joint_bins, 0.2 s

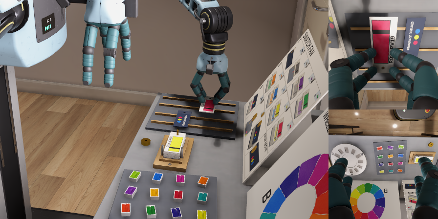R joints 137 79 -107 115 -69 113 129, 365 -348 320, 0 0 -100, 0 100 0, 112, tips 19 -66 131, 19 66 131, -19 66 131, -19 -66 131. L joints 97 18 -110 74 -79 75 -129, 537 72 86, 0 1 -100, -100 4 0, 21, tips 19 19 130, 19 -19 130, -19 -19 131, -19 19 130. Torso joints 634. Base. Camera 579 -1091 611, -13 89 -44, 99 16 3

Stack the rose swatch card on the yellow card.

128 128 128 128 128 128 128 255 128 128 128 128 128 128 128 128 128 128 128 128 127 109 132 126 128 130 146 15 128 128 128 128 129 128 128 129 127 128 127 128 128 128 128 128
